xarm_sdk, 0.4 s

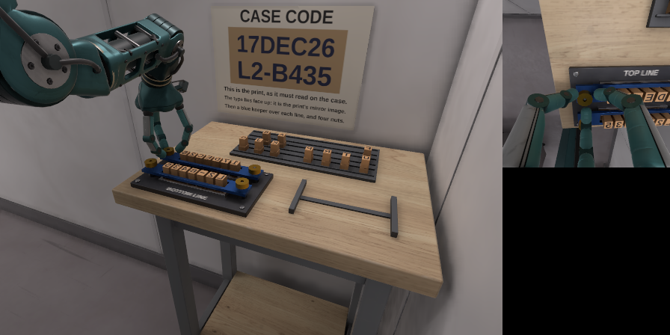R 345 362 53, 2 -6 -100, 23 -97 6, 30, tips 0 -23 153, 20 11 152, -20 12 153. Base. Camera 275 -286 354, 34 80 -50, 92 -40 -1
arm.set_servo_cartesian([345.1, 361.7, 52.9, 176.4, -0.1, 13.1])
arm.set_gripper_position(170)
arm.move_thumb(0.0, -23.3, 152.5)
arm.move_index(19.7, 11.4, 152.3)
arm.move_middle(-20.0, 11.6, 152.8)
base.move(0.0, 0.0, 0.0)

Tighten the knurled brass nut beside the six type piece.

arm.set_servo_cartesian([345.3, 362.7, 53.2, 176.8, 0.2, 68.3])
arm.move_index(20.2, 11.1, 152.2)
arm.move_middle(-20.2, 11.1, 152.9)
